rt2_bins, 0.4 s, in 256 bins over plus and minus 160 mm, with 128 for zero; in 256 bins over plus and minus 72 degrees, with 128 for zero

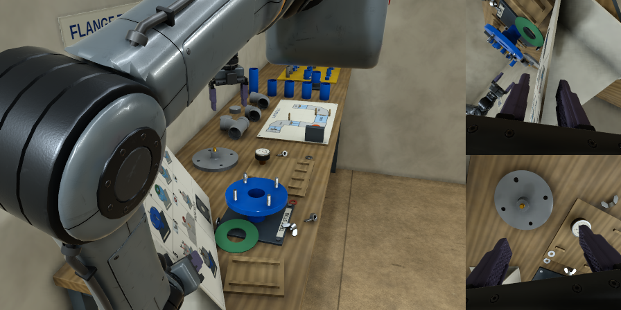R 336 -399 214, 0 0 -100, -81 -59 0, 94. L 206 247 126, 16 -89 -43, 77 38 -50, 38. Base. Camera -63 731 636, 29 -84 -45, -95 -31 -3

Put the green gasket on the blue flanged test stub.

0 128 128 128 128 128 128 0 129 126 126 128 128 128 164 128 128 128
